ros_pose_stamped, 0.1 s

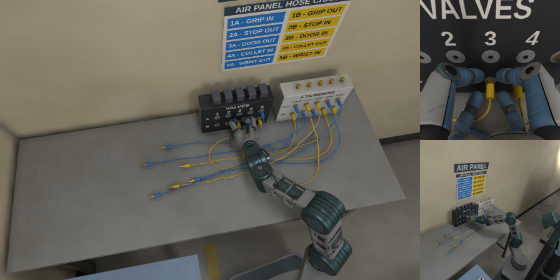R 753 -11 74, 86 -14 -48, -45 -64 -62, 35, tips 0 -25 157, 26 0 157, 0 29 158, -29 0 158. Base. Camera 176 332 1226, 43 -16 -89, -33 -94 1
pose: {position: {x: 0.7535, y: -0.0110, z: 0.0736}, orientation: {x: -0.766, y: 0.394, z: -0.483, w: 0.156}}
gripper: {position: 0.0351}
thumb: {thumb_x: 0.0000, thumb_y: -0.0254, thumb_z: 0.1570}
index: {index_x: 0.0260, index_y: 0.0000, index_z: 0.1568}
middle: {middle_x: 0.0000, middle_y: 0.0287, middle_z: 0.1581}
ring: {ring_x: -0.0290, ring_y: 0.0000, ring_z: 0.1580}
base: {forward: 0.0000, left: 0.0000, turn_left: 0.000}

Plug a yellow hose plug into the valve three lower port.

pose: {position: {x: 0.7516, y: -0.0103, z: 0.0775}, orientation: {x: -0.766, y: 0.394, z: -0.482, w: 0.156}}
gripper: {position: 0.0387}
thumb: {thumb_x: 0.0000, thumb_y: -0.0304, thumb_z: 0.1580}
index: {index_x: 0.0285, index_y: 0.0000, index_z: 0.1585}
middle: {middle_x: 0.0000, middle_y: 0.0281, middle_z: 0.1580}
ring: {ring_x: -0.0284, ring_y: 0.0000, ring_z: 0.1579}
base: {forward: -0.0001, left: 0.0000, turn_left: 0.000}
